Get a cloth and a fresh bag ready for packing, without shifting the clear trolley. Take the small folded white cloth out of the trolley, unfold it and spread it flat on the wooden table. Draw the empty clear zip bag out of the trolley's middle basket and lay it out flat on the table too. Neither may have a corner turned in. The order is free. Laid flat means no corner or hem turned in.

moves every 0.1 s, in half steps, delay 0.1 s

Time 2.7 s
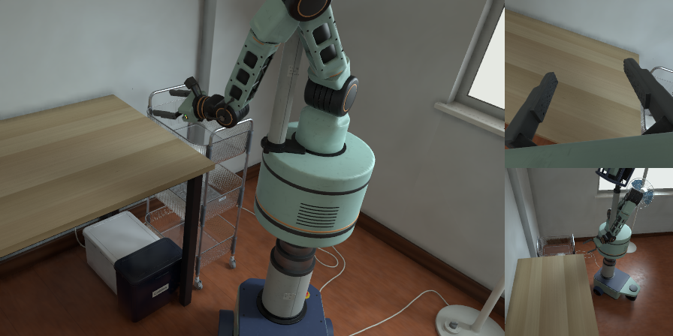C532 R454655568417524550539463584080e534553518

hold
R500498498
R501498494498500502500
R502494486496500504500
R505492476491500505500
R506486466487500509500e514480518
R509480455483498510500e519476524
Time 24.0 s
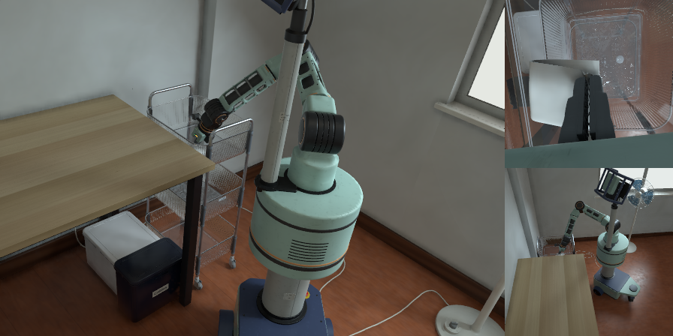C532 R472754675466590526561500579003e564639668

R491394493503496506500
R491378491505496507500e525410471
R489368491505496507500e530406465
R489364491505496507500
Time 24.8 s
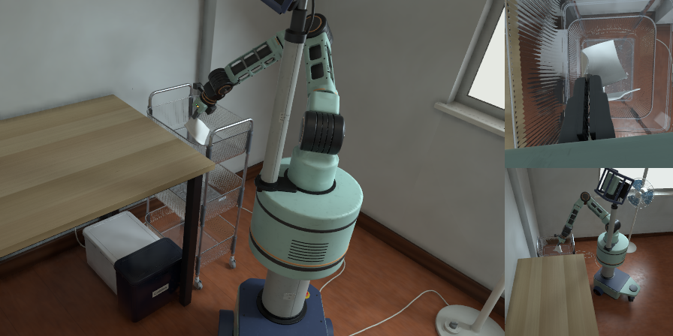C532 R468713672458586530558500582003e573610655

R485364474508492515500e540426446
R485366470510492517500e541428442
R485366468510492517500e541430438
R486368464512492519500e541436438
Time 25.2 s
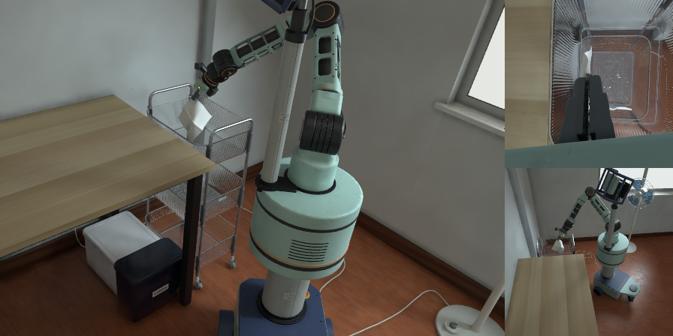C532 R466694668450580532555500584003e579598646

R486378466510492517500
R487392470510492515500
R491418477507494511500
R492442485505496509500
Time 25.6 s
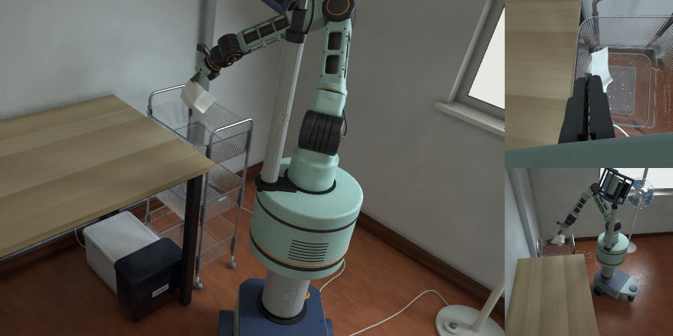C532 R464674663442573535551500586003e585589636

R495468491
hold
hold
R500498498
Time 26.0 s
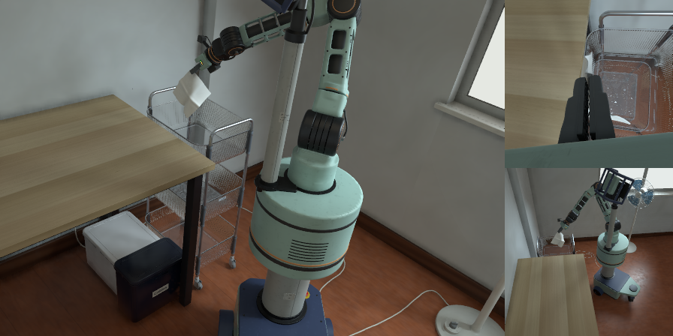C532 R463669661439571535550500587003e586587634

hold
hold
hold
R500500500
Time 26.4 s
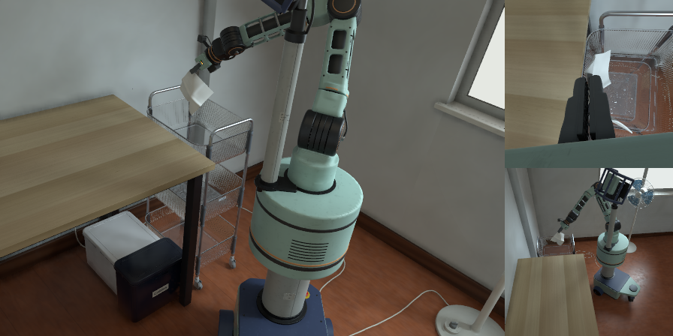C532 R463669661439571535550500587003e586587634

hold
hold
hold
hold
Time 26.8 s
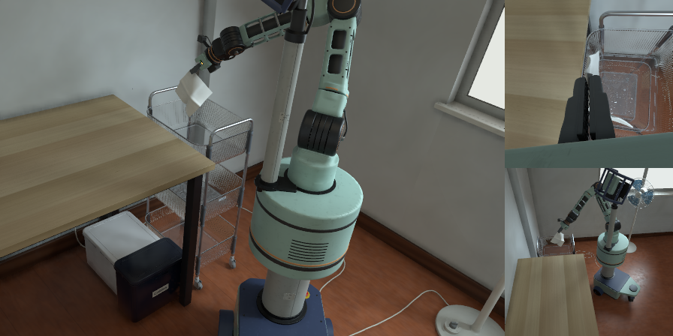C532 R463669661439571535550500587003e586587634

hold
hold
hold
hold
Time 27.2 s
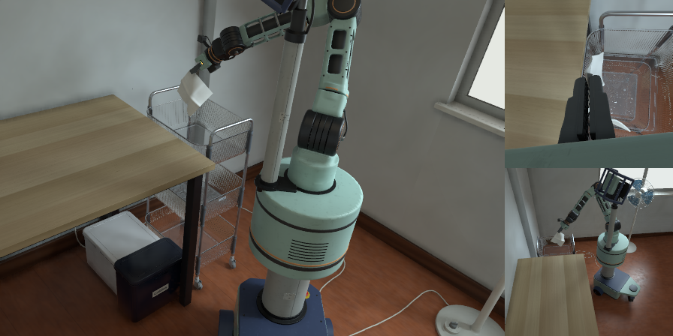C532 R463669661439571535550500587003e586587634

hold
hold
hold
hold
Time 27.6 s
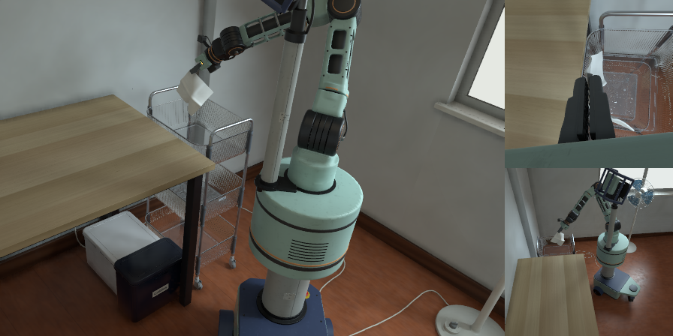C532 R463669661439571535550500587003e586587634

hold
hold
hold
hold
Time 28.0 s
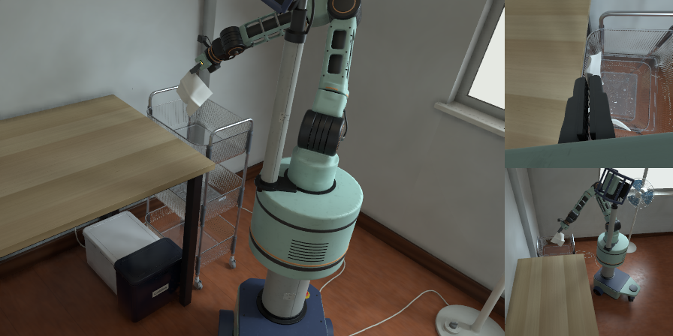C532 R463669661439571535550500587003e586587634

hold
hold
hold
hold
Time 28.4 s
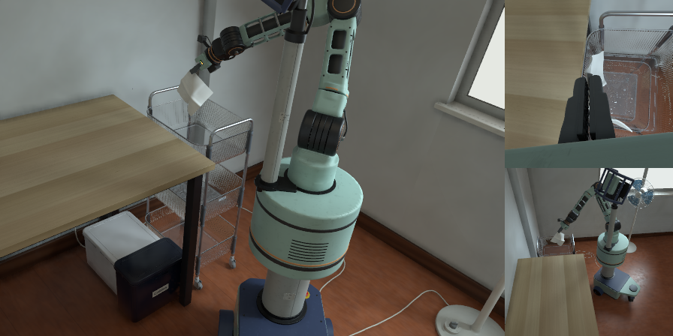C532 R463669661439571535550500587003e586587634

hold
hold
hold
hold
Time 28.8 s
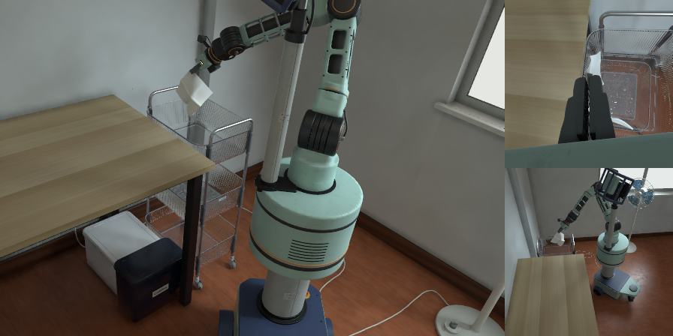C532 R463669661439571535550500587003e586587634

hold
hold
hold
hold
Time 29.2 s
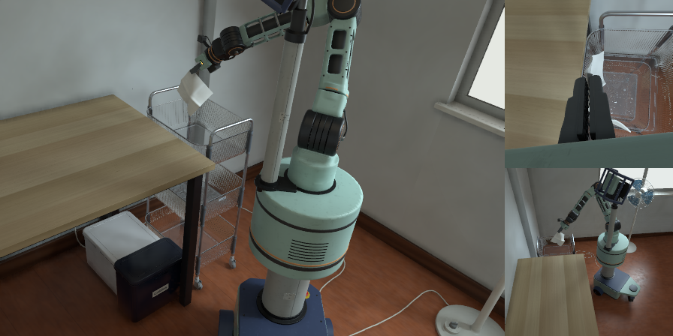C532 R463669661439571535550500587003e586587634

hold
hold
hold
hold
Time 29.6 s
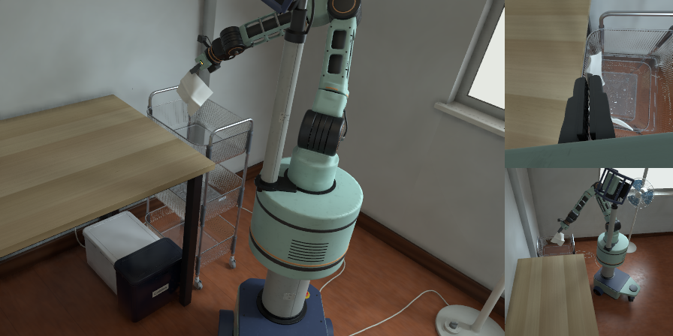C532 R463669661439571535550500587003e586587634

hold
R492500495
R481502488
R463504474e465506510
R444508462
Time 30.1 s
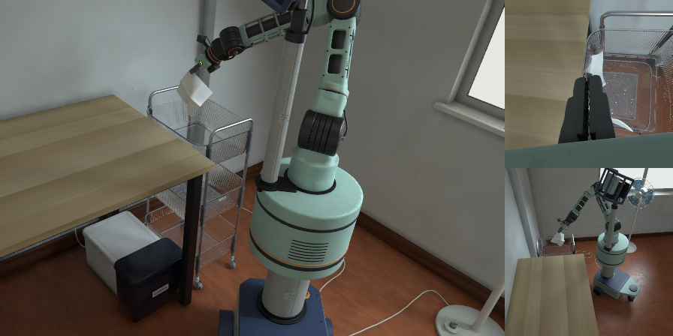C532 R461669660439571535550500587003e583587635

R421512447
R403516435
R390518425e386520515
R386518421e378528514
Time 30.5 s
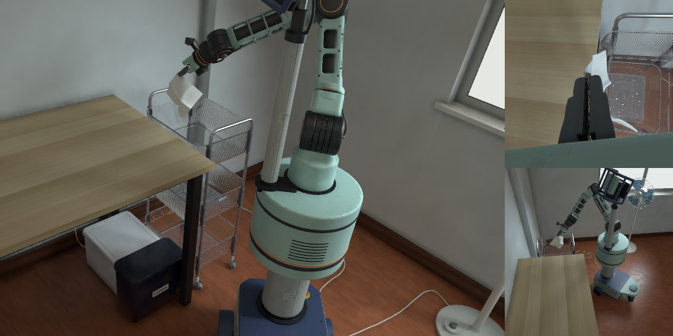C532 R449671652439571535550500587003e569589637

R382518420502498502500
R382518420
R382520418
R382518418
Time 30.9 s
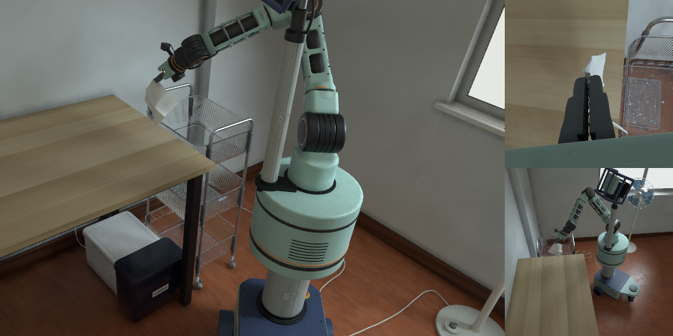C532 R429674640439571535549500587003e548595638

R382518418500500500500e375550480
R380518418e376554476
R382518420e379558468
R382518420
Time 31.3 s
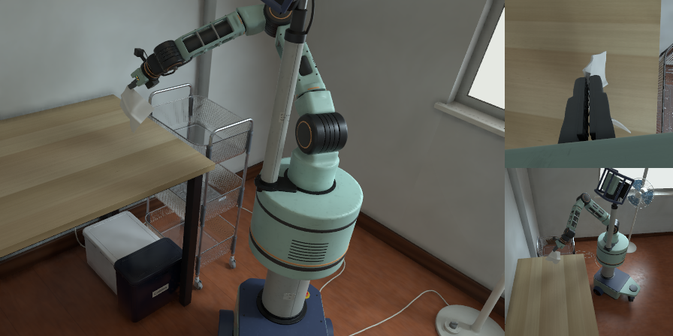C532 R410678627439571535549500587003e527603635

R386522419
R392528420
R406538421
R422548423
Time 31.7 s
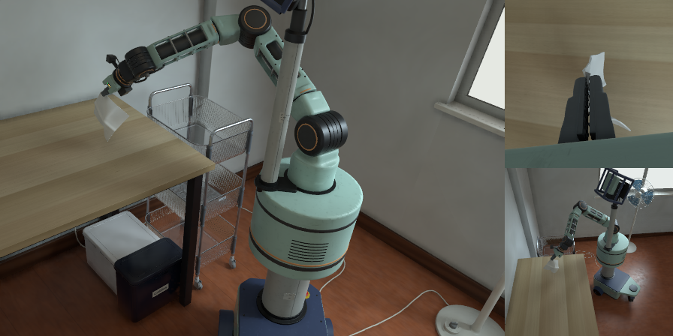C532 R391682614439571535549500587003e509613627

R442562425
R458572427
R474580427
R482582428e451552466
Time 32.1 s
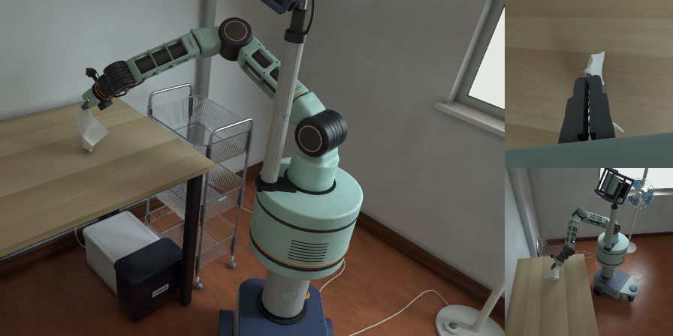C532 R380694601439571535549500587003e498621619

R486580428
R486578430
R486576428
R486570428
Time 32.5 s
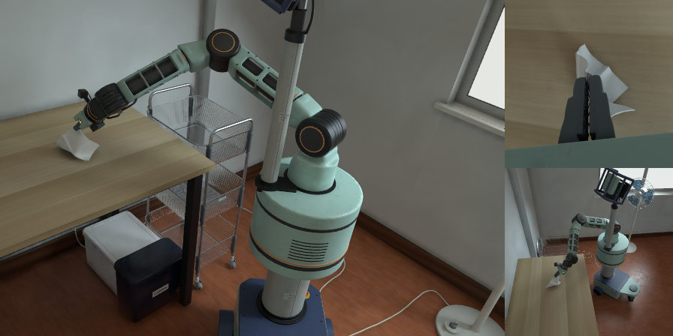C532 R378705590439571535549500587003e490630613

R488566430
R488560430
R486552428
R486548428
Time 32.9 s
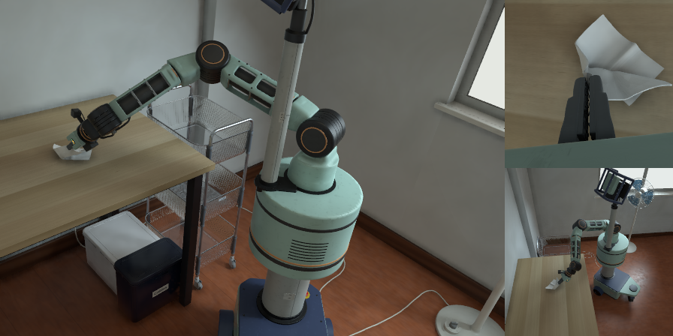C532 R376716579439571535549500587003e484637605

R486542430
R487538432
R489532440
R492526449
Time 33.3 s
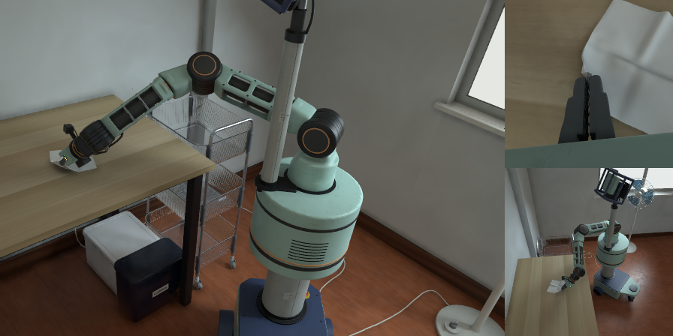C532 R373723568439571535549500587003e479643596

R494518463
R497512475500500502514
R500504486500500500512
R503496490500500500524
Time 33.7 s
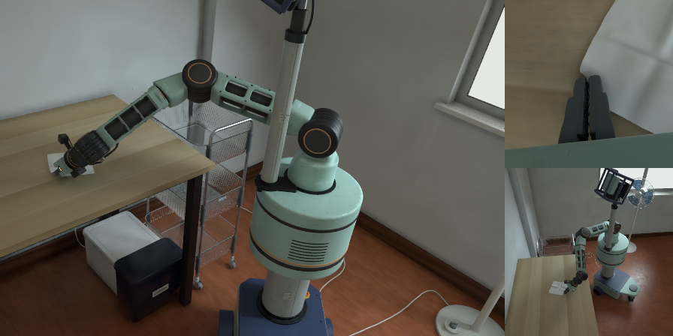C532 R372727562439571535549500587003e478646592

R507492493
R507490495
hold
hold
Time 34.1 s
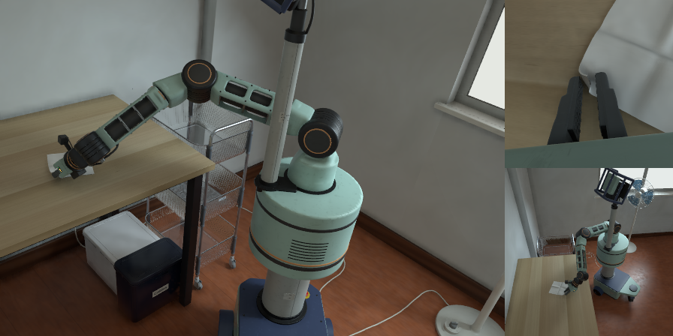C532 R373726561439571535549500587025e478645592

hold
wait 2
R500492498
R502486496
R508472501500498500500
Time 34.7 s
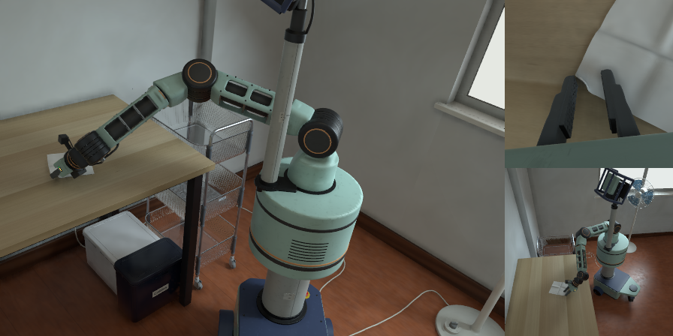C532 R373725560439571535549500587027e478644592

R521464508
R541456527500496500500
R562454541500494500500e538440573
R584456562500492500500
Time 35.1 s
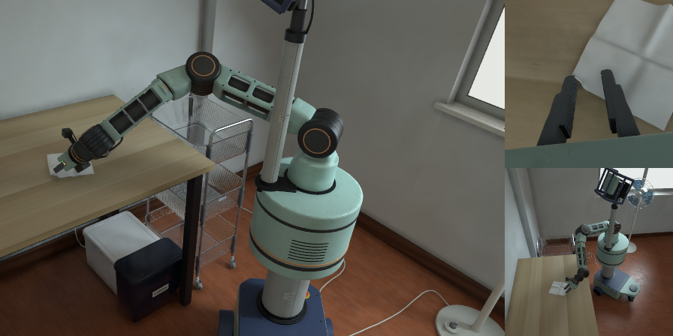C532 R378719563438571534548500588027e481637598

R598458577500490500500
R607462586500490500500
R613462589500490500500
R613466591500490500500
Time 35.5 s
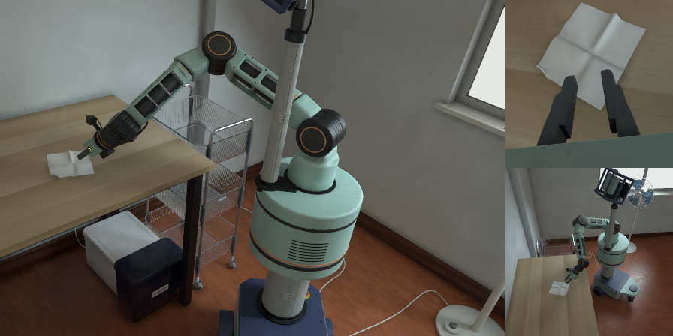C532 R395712576436570530543500590027e493624615

R613464591500490498500
R613464591498490498500e609430585
R613464589500490498500
R615464589500490500500
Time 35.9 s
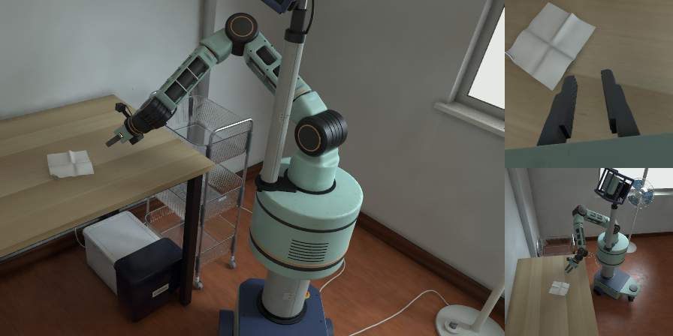C532 R413706590434570526537500593027e511612628

R613464589500488500500
R613466589500488500500
R610468593500488498500
R608472595500488498500
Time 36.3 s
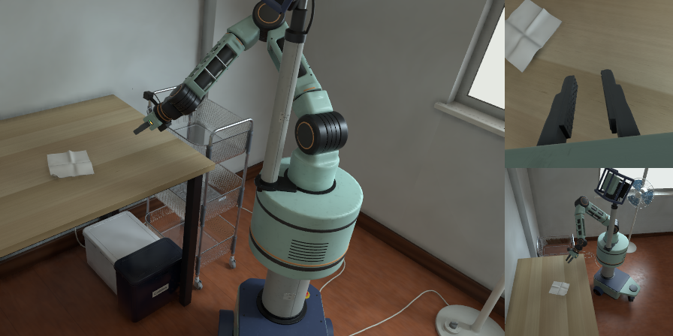C532 R432700605432570522531500595027e533601637

R606476598500488498500e651458533
R601482602498486500500e651470531
R599486606500486500500
R596488609500484502500
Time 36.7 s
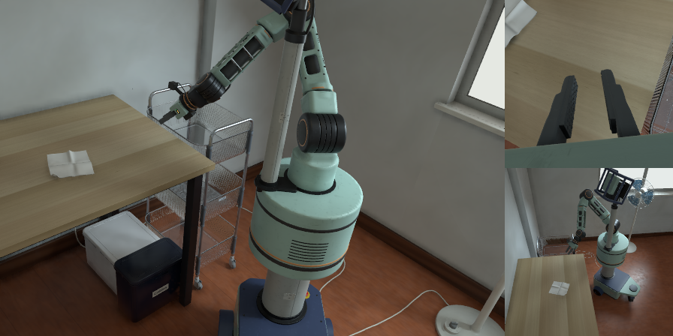C532 R449697621431570517524500597027e557595641

R596490609500484502500
R596492611500484502500
R596492609500484500500
R594492609500484500500
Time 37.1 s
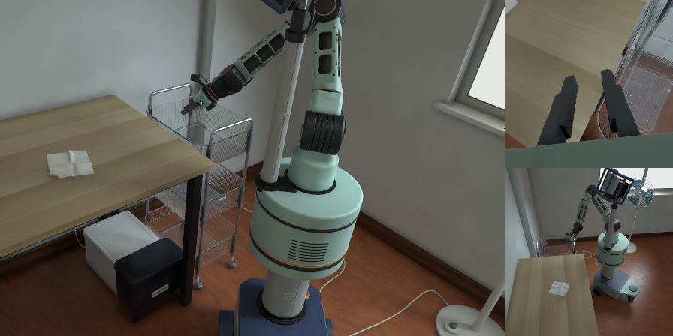C532 R465695639429570511515500599027e579593641

R594492609500484500500
R596492611500484500500
R596492611500484500500
R596492611500484500500
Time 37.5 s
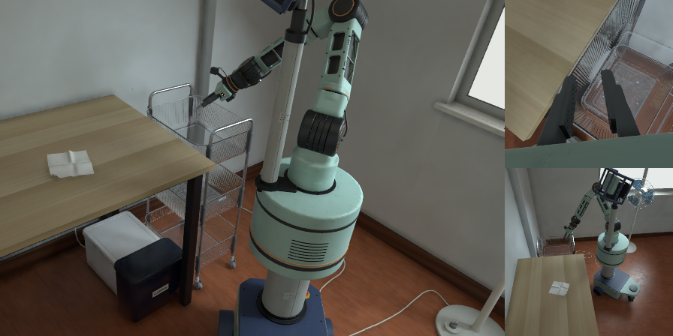C532 R480694656428570504506500600027e593590636

R594496609500484502500
R594502609500484502500
R592510609500482504500
R588524609500482504500e544550537
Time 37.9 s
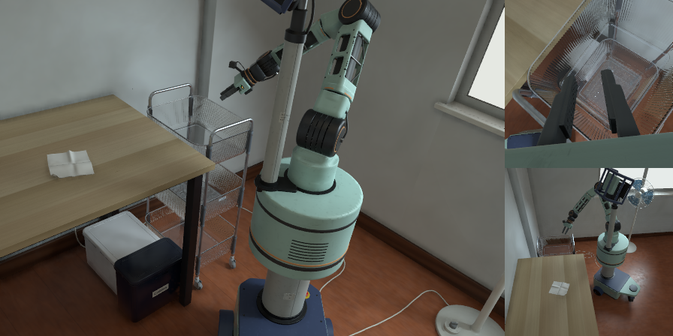C532 R496694674427569497497500600027e601592636

R584534608499482506500e545566549
R583544608499482506500e542578555
R583548608499482506500
R583550606499480506500
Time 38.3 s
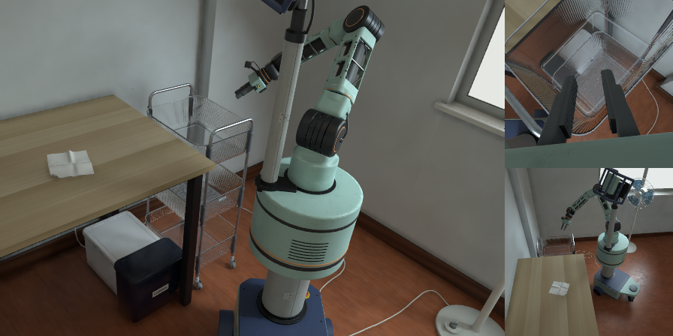C532 R510700692426566489486500599027e608604644

R583552606499480508500
R577554601499480508500
R572562597497482510500
R557574583497484510500
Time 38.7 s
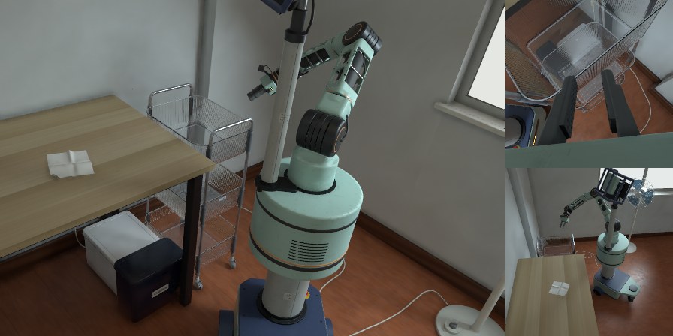C532 R524709708425563480475500597027e611619653

R543590565497486512500
R523610545496488514500e500636550
R507626527494492515500
R494636515494494517500
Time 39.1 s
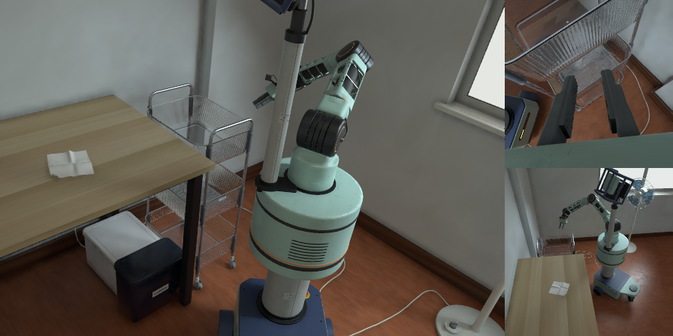C532 R529725717422556473468500595027e611641662

R487636507494494517500
R480630498496494516500
R475620489496496514500
R466608476497498510500
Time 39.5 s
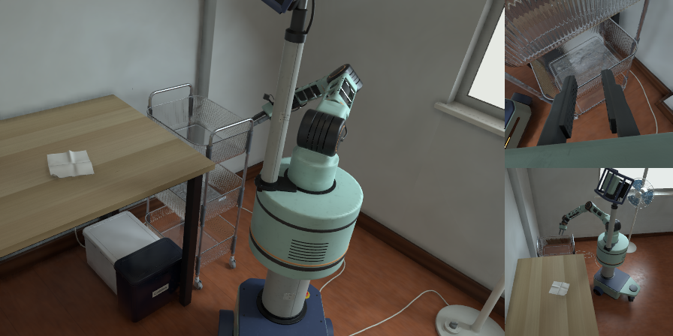C532 R527747718418548469464500593027e607664667

R459598467497500508500
R454590461497502506500e488578499
R451586456497502506500e489570495
R451584454497502506500
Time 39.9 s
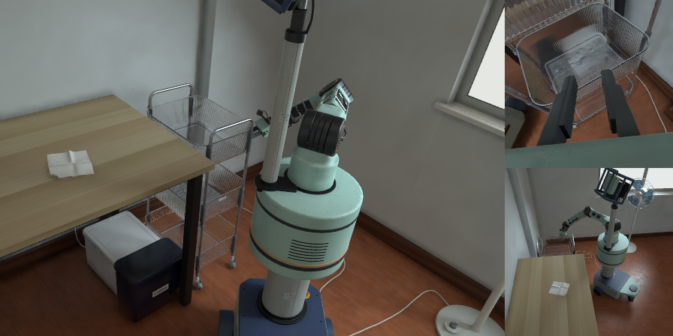C532 R520763712416544468464500593027e604677667

R451582452499502506500
R449580448500502504500
R446576446500502504500
R442570441
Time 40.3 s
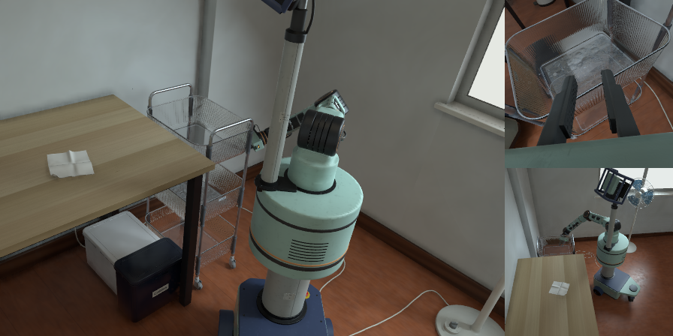C532 R511776704415541468465500594027e601687666

R440566439
R441558435
R442552429500498500500
R440542421500494498500
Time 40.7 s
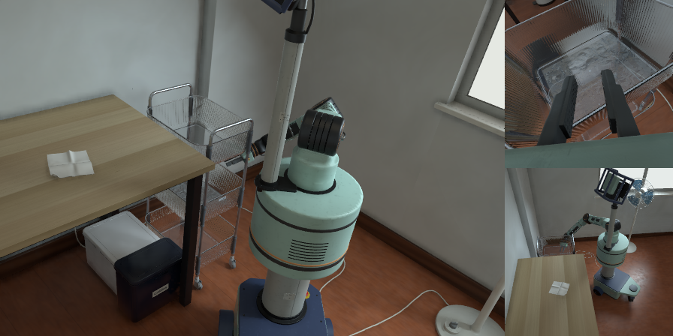C532 R501787694414540468465500594027e597695665

R443534417502490496500
R448532412505484491500
R456536409508478485500e461492510
R471546414512474479500e450482513
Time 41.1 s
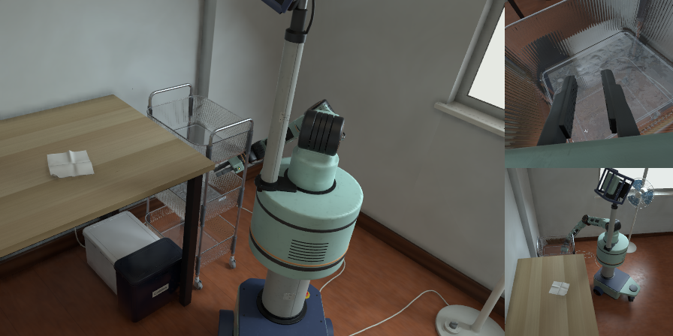C532 R492792680419544463458500591027e592696666

R489556422515472474500
R505562440517474474500
R513562457517476474500
R515554472512482479500
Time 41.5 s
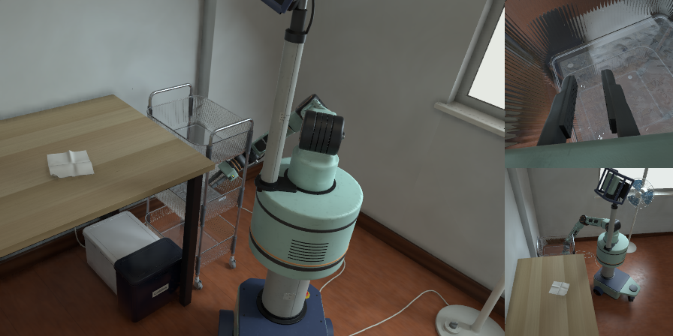C532 R491802669432558456445499584027e583693668

R514540483510488483500
R509524491
hold
hold
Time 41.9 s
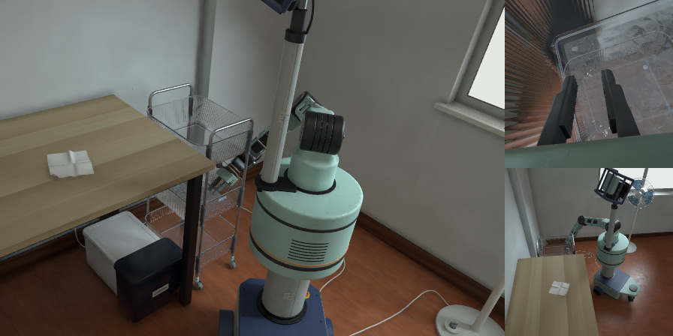C532 R493808667439565455441500581027e578692668

hold
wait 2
R502502496502498498500e502504500
R505506492502496496500e506508499
R507514489503492494500e504514496
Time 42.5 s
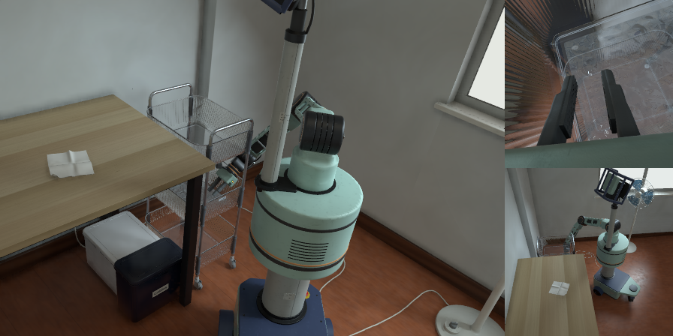C532 R493808667440566455440500580027e578692668

R512522485505488492500e505518494
R514528483507486489500e503522494
R518534484510484487500e505526492
R519538488512486485500e507528491
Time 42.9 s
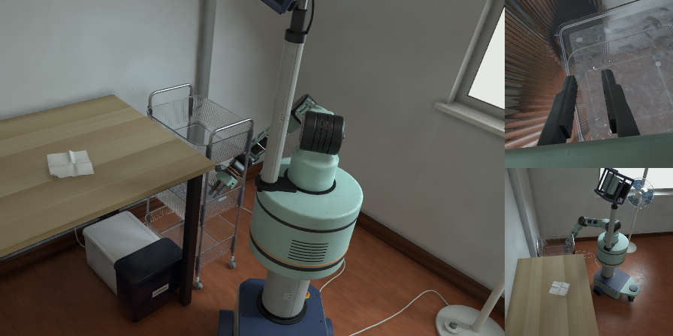C532 R495813664448571453433501575027e579695667

R519538494514486485500e507530491
R518538500514488485500e507528489
R515536506516488486500e505526491
R513532510515492488500e505524491
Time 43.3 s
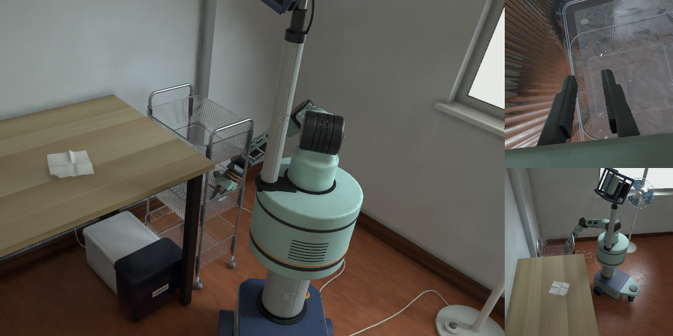C532 R498819663456578455429501570027e580700665

R511526509513494489500e505518492
R507518509511496493500e503512494
Re500508498
R502504504
